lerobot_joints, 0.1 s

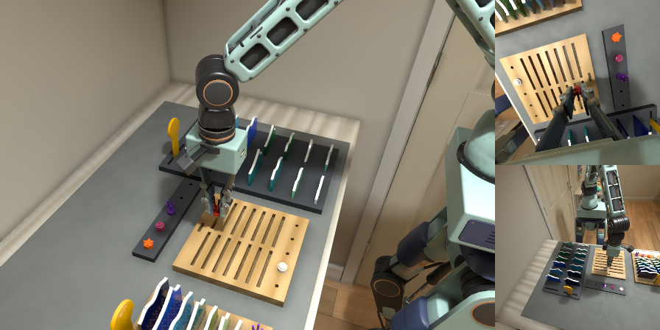R joints -19 42 5 93 -5 45 116, 530 207 107, 1 0 -100, 100 1 1, 17. Torso joints 429. Base. Camera 308 710 688, 23 -72 -65, -94 -34 4
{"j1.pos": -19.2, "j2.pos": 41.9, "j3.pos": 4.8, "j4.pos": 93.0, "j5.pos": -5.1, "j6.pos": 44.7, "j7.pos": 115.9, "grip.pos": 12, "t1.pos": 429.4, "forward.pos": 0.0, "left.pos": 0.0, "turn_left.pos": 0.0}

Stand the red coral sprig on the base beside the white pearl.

{"j1.pos": -23.7, "j2.pos": 38.4, "j3.pos": 4.5, "j4.pos": 100.2, "j5.pos": -4.5, "j6.pos": 41.4, "j7.pos": 120.2, "grip.pos": 0, "t1.pos": 429.4, "forward.pos": 0.0, "left.pos": 0.0, "turn_left.pos": 0.0}
